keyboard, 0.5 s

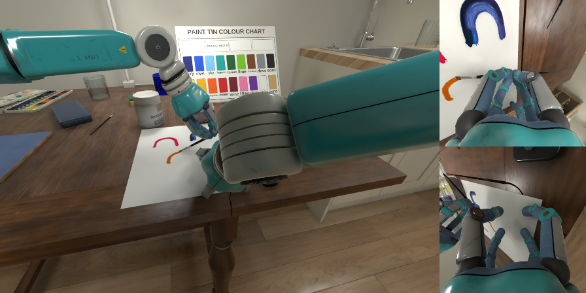R 1 248 288, -15 74 66, -58 47 -66, 45, tips 0 -29 123, 29 0 123, 0 29 123, -30 0 123. L -23 226 414, 46 88 11, 46 -34 82, 0, tips 0 5 123, 7 0 122, 0 -8 123, -7 0 123. Base. Head 20 33. Camera 273, 0 54 84, 100 0 0

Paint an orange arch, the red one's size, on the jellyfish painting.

R> z4 index 1 0 0 L> d19 s1
